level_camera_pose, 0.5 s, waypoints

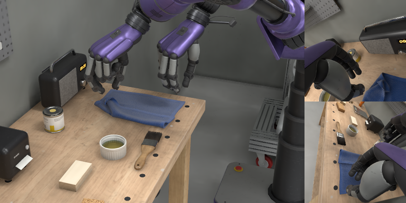R 111 846 1712, 0 100 0, -79 0 -61, 29, tips 26 54 218, 42 110 219, 11 110 220, -17 71 115, -38 68 104. L -161 811 1630, -3 100 0, 91 3 42, 33, tips 27 -52 217, 41 -110 219, 11 -112 219, -18 -70 115, -38 -69 104. Camera 940, 0 48 88, 100 0 0
R528711678500600500421500439029t500500500i500500500m500500500r500500500l500500500 L460703657497600500591503542033t500500500i500500500m500500500r500500500l500500500

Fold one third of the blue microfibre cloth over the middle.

R528711678500600500421500439030 L476704665500600500590500544035t500501500i500498500m500499500l501500500
